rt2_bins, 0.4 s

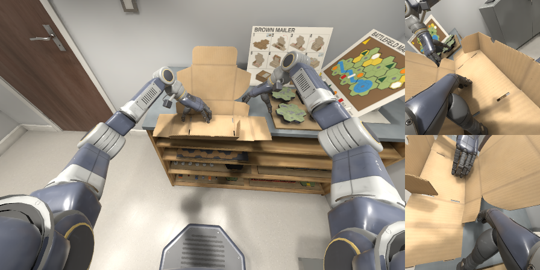R 656 -220 897, -9 -19 -98, 46 86 -21, 96, tips 15 -15 121, 20 109 122, 4 109 124, -13 110 120, -29 108 100. L 595 65 864, 1 -2 -100, -1 100 -2, 96, tips 15 14 122, 21 -105 124, 4 -107 123, -13 -110 120, -28 -107 100. Base. Head 3 51. Camera 108 4 1367, 62 4 -78, 6 -100 0

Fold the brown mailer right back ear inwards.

0 92 132 126 128 127 182 0 128 128 128 128 128 128 128 128 128 128 128 128 128 128 128 128 128 128 128 128 128 0 128 128 128 128 128 128 128 128 128 128 128 128 128 128 128 128 128 128 128 128
